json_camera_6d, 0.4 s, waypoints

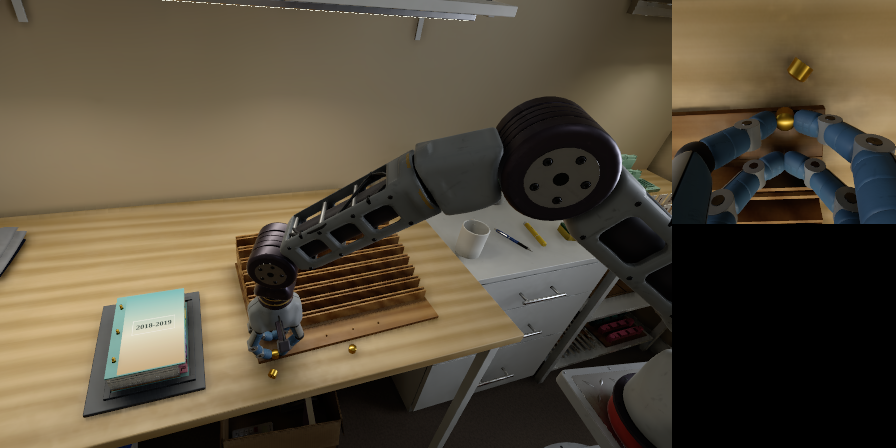R -121 232 743, -13 73 67, -94 12 -31, 11, tips 18 -12 146, 18 15 146, -18 6 146, -18 -6 146. Base. Camera 1458, 10 -81 -58
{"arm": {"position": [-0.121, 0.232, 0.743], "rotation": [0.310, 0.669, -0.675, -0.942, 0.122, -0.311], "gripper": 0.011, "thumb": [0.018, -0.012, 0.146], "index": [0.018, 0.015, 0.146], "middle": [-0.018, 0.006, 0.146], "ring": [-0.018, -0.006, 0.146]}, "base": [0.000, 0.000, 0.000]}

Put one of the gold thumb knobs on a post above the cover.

{"arm": {"position": [-0.125, 0.210, 0.724], "rotation": [0.536, 0.614, -0.579, -0.831, 0.267, -0.487], "gripper": 0.000, "thumb": [0.018, -0.001, 0.141], "index": [0.018, -0.003, 0.139], "middle": [-0.018, -0.008, 0.138], "ring": [-0.018, 0.008, 0.138]}, "base": [0.000, 0.000, 0.000]}
